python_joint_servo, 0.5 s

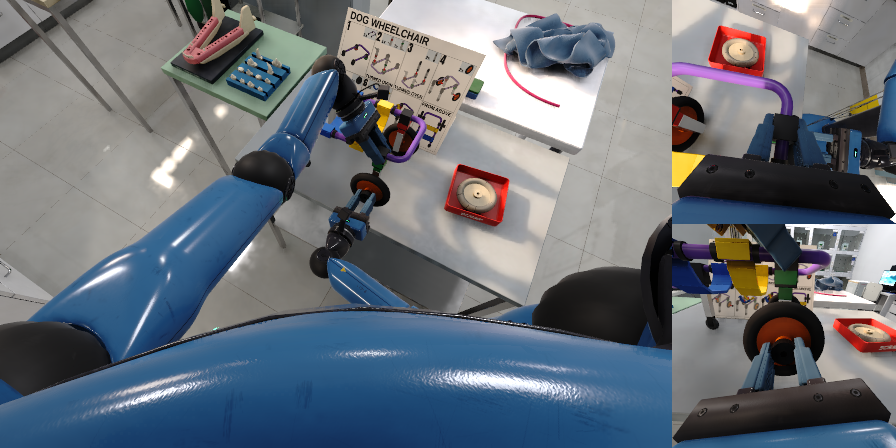R joints -44 -5 85 -84 -77 -95, 487 -124 94, 82 -56 -14, -52 -82 23, 30. L joints -24 54 35 45 -102 88, 549 -162 198, -48 -54 -69, -82 56 14, 30. Torso joints 778. Base. Camera 91 -6 821, 41 -4 -91, -9 -100 0
right.servo_j([-0.767, -0.088, 1.482, -1.469, -1.344, -1.656])
right.gripper.move(0.030)
left.servo_j([-0.421, 0.940, 0.604, 0.780, -1.775, 1.528])
left.gripper.move(0.030)
torso.move(0.778)
base.move(0.000, 0.000, 0.000)

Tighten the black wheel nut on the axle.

right.servo_j([-0.769, -0.090, 1.485, -1.471, -1.345, -0.997])
right.gripper.move(0.001)
left.servo_j([-0.421, 0.936, 0.618, 0.776, -1.780, 1.532])
left.gripper.move(0.000)
